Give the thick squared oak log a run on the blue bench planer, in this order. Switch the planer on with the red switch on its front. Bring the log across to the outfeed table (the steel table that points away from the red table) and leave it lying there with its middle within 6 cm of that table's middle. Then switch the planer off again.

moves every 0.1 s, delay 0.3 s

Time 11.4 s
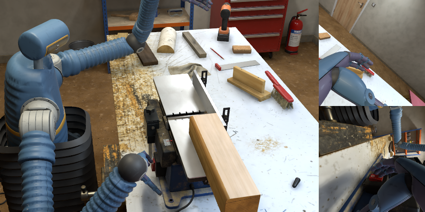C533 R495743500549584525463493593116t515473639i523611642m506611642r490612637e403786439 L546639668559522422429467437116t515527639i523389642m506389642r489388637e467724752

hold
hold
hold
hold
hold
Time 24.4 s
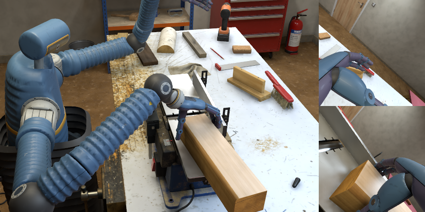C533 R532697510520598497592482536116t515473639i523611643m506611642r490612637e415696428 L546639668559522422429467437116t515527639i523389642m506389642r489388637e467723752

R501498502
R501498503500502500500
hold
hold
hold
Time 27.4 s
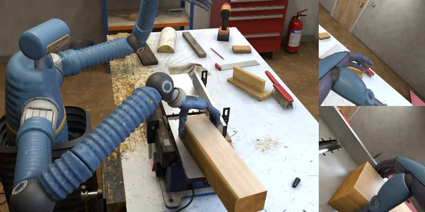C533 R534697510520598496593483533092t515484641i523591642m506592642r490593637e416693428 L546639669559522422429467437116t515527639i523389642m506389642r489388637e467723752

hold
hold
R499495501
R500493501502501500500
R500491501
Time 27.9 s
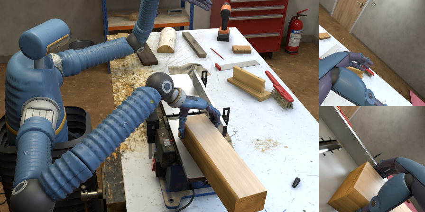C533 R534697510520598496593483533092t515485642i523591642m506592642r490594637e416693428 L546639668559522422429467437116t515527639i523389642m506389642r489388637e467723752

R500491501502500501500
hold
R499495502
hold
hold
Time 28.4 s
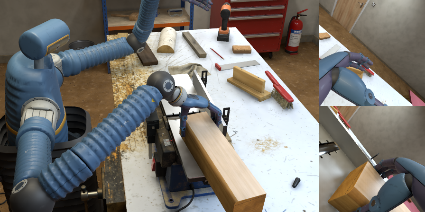C533 R534694510519598499593482532092t516486642i523593642m506593643r489594638e416692429 L546639668559522422429467437116t515527639i523389642m506389642r489388637e467723752

R497496506
R497496510t498535501i499471497r501493500
R496496514
R495496516500501500500
R495496517
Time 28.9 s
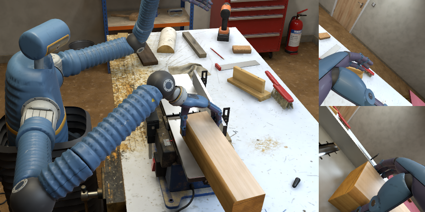C533 R534694511519598499593482532092t516487642i522594642m505594643r489595638e416692429 L546639668559522422429467437116t515527639i523389642m506389642r489388637e467723753

R495495516499500500500
R496495516499500500500
R496495516
R495495516500501500500
R495495516
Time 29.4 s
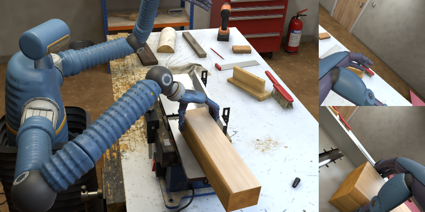C533 R533694518519598498594482530092t515487642i523594642m506594643r490596638e417687430 L546639669559522422429467437116t515527639i523389642m506389642r489388637e467723753

R495494516
R495494515500500500500
R495495515500501500500
R496495515e507489507
R496494514t501534501e507490507
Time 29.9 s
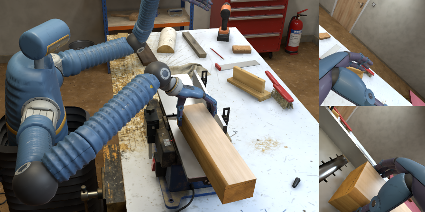C533 R532694525519598498594482528092t514487642i523593642m506594643r490596638e418681433 L546639668559522422429467437116t515527639i523389642m506389642r489388637e467723753

R496492512e506491506
R497491508500500500500
R497493504
hold
hold
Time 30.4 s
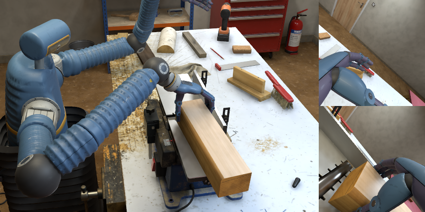C533 R531694531519598498595482527092t515487642i523593642m506594643r490596638e420677435 L546639668559522422429467437116t515527639i523389642m506389642r489388637e467723752

hold
R498494506499501500500
R497494510
R495495515
R495495516
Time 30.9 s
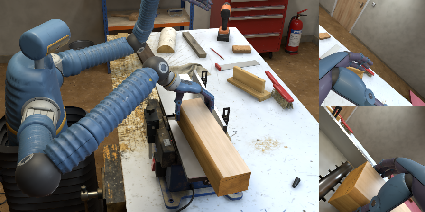C533 R531694532519598498595482527092t515487642i523593642m506594643r490596638e420676435 L546639668559522422429467437116t515527639i523389642m506389642r489388637e467723752

R495494517500501500500t500533501r500493500
R495494516
R495495516
R495495516499501500500
R496494516
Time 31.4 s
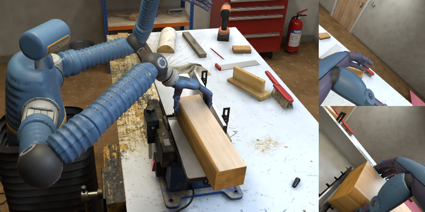C533 R529694539519598498595482526092t515487642i523593642m506594643r490596638e422671438 L546639669559522422429467437116t515527639i523389642m506389642r489388637e467723753

R496494515
R495495513
R496496512
R496496511499501500500
R496496511t501532501
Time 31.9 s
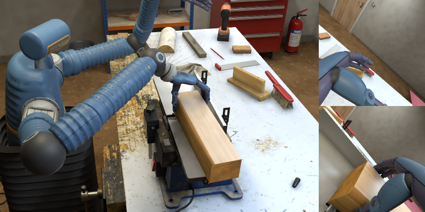C533 R528694545519598497595483525092t515487642i523593642m506594643r490596638e424664442 L546639668559522422429467437116t515527639i523389642m506389642r489388637e467723752

R496496511
R496496511e508495506
R496496511499500500500e508494507
R496497511
R496496511499501499500
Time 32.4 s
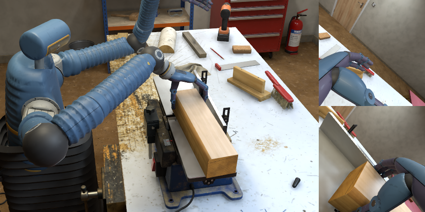C533 R527695551519598496595483524092t515487642i523593642m506594643r490596638e425659445 L546639668559522422429467437116t515527639i523389642m506389642r489388637e467723752

R496496511
R496496511
R497496511
R496495511
R496495512
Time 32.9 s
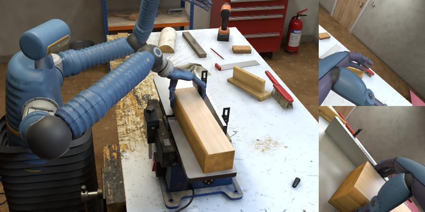C533 R526696556519598494596483524092t515487642i523593642m506594643r490596638e427656448 L546639668559522422429467437116t515527639i523389642m506389642r489388637e467723752

R496495513
R496495513500501500500
R496495512
R496495511
hold
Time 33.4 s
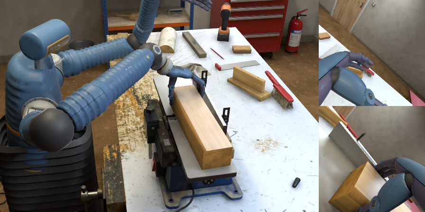C533 R526696561519598494596483523092t514487642i523593642m506594643r489596638e429652452 L546639668559522422429467437116t515527639i523389642m506389642r489388637e467723752

R497495504
hold
hold
hold
L498498501
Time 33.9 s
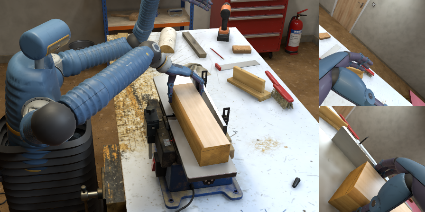C533 R525696564519598494596483523092t515487642i523593642m506594643r490596638e430649454 L546639669559522422429467437116t515527639i523389642m506389642r489388637e467723752

hold
hold
hold
R498495504
R497495507
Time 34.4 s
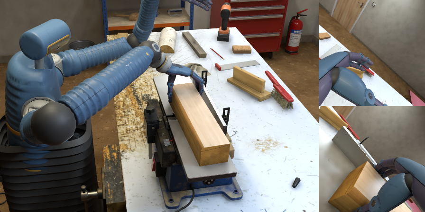C533 R525696564519598494596483523092t515487642i523593642m506594643r490596638e430649454 L546639669559522422429467437116t515527639i523389642m506389642r489388637e467723752

R497495510
R496495512
R496495514
R495495514
R495495514
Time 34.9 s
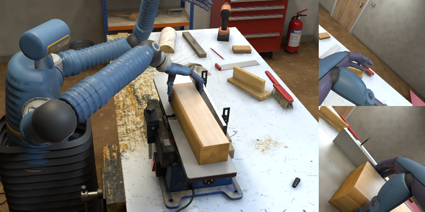C533 R525696566519598494596483522092t515487642i523593642m506594643r490596638e430648456 L546639668559522422429467437116t515527639i523389642m506389642r489388637e467723752

R496495514499500500500
R496495514e509494510
R496495515500500500500e509495509
R496495514
R495495514
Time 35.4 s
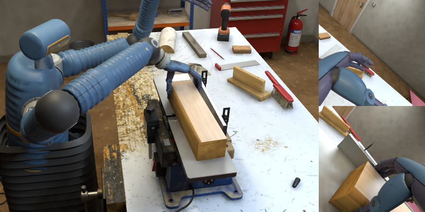C533 R524696572519598493596483522092t514487642i523593642m505594643r489596638e432643460 L546639669559522422429467437116t515527639i523389642m506389642r489388637e467723753

R495495514
R496495514500500500500
R496495514
R496495514
R495495514
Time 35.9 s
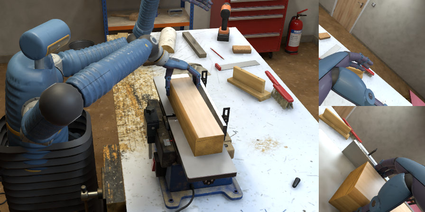C533 R523696577519598494596483521092t514487642i523593642m505594643r489596638e434640464 L546639668559522422429467437116t515527639i523389642m506389642r489388637e467723752

R495495515
R495495515500500500500
R496495514t503531502
R496495514
R496495514
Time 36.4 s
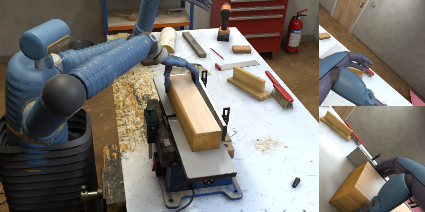C533 R522696583519598494596483521092t514487642i522593642m505594643r489596638e435636469 L546639668559522422429467437116t515527639i523389642m506389642r489388637e467723752

R495496514
R495496514500500500500
R495496514
R495496515e510497512
R495496515499500500500e513500510
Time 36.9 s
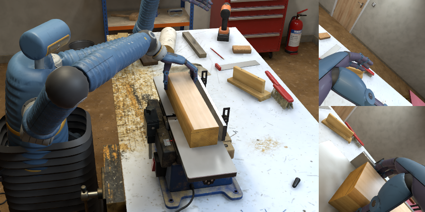C533 R521696588519598494596483520092t514486642i522593643m505593643r489595638e437633474 L546639668559522422429467437116t515527639i523389642m506389642r489388637e467723752

R496496515e515502509
R496496514e515503508
R495496514e514503508
R495496514500500500500
R495496515
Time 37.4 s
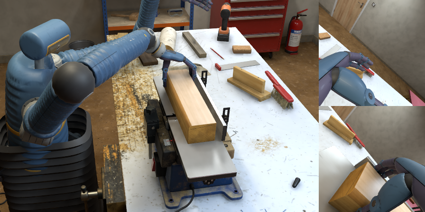C533 R520696593519598493597483519092t514486642i522593643m505593643r489595638e441631478 L546639669559522422429467437116t515527639i523389642m506389642r489388637e467723752

R495496515e511499511
R495496515e515503509
R496496514500500500500t505532502i499472497e516505509
R496496514e515504510
R496496514
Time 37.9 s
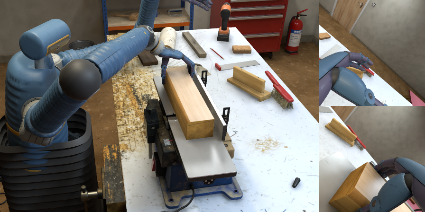C533 R519696600519598493597483519092t513486642i522593643m505594643r489595638e445631482 L546639669559522422429467437116t515527639i523389642m506389642r489388637e467723752

R495496514
R495496515e511499512
R495496515e515504511
R496496515500501500500e516505511
R496496514e515505511
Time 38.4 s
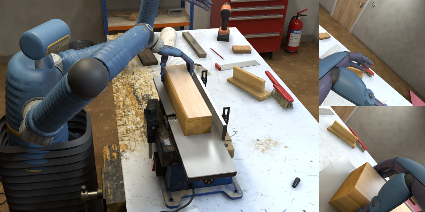C533 R518696605519598493597483519092t514486642i522593643m505594643r490595638e449632485 L546639668559522422429467437116t515527639i523389642m506389642r489388637e467723752

R495496514
R494496514
R494495514e510500513
R495495514e515505513
R496496514e516506512
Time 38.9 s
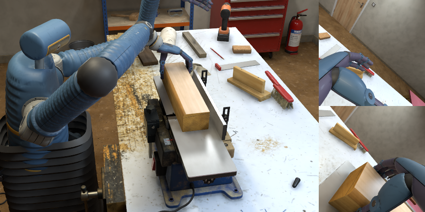C533 R518696611519598493597483518092t514486642i522593643m505594643r490595638e455633489 L546639668559522422429467437116t515527639i523389642m506389642r489388637e467723752

R497496514t506533502m500483498r499494500e514504512
R496495514500501500500e511501513
R495495514
R495495515e510501514
R495495514e514506512
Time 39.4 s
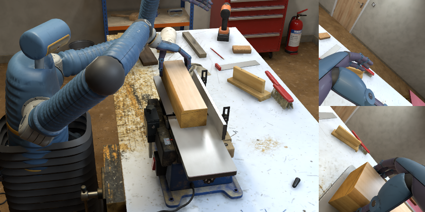C533 R517696616519598493597483518092t514486642i522593643m505594643r489595638e460634494 L546639668559522422429467437116t515527639i523389642m506389642r489388637e467723752

R496496514e521514511
R496495513e527521510
R496496512e529525509
R496496510e526523509
Rt503533502e517515507
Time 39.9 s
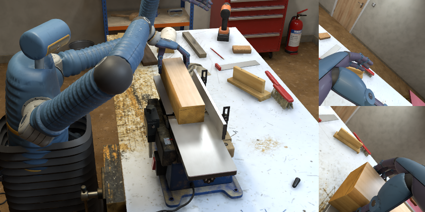C533 R516696622519598493597483518092t515486642i522593643m505594643r489595638e465637498 L546639669559522422429467437116t515527639i523389642m506389642r489388637e467723752

R497495504
hold
hold
hold
hold
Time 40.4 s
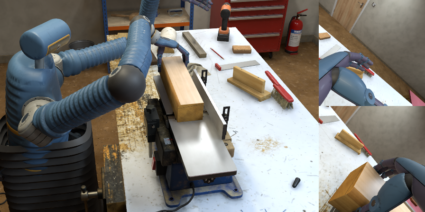C533 R515695625519598493597483518092t516486642i522593643m505593643r489595638e475645500 L546639669559522422429467437116t515527639i523389642m506389642r489388637e467723752

R498496500
Rt501533501r501494500
hold
hold
hold
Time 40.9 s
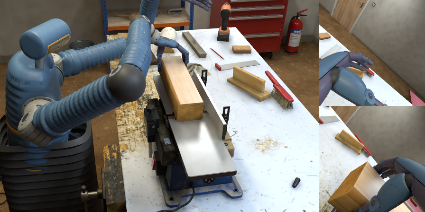C533 R515695625519598493597483518092t516486642i523593643m506594643r489595638e475645501 L546639669559522422429467437116t515527639i523389642m506389642r489388637e467723752

hold
hold
hold
Rt499532501r500494500
hold
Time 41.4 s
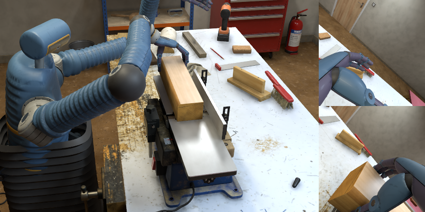C533 R515695626519598492597483518092t517487642i523593643m506594643r490595638e475645501 L546639669559522422429467437116t515527639i523389642m506389642r489388637e467723752

hold
hold
hold
hold
hold
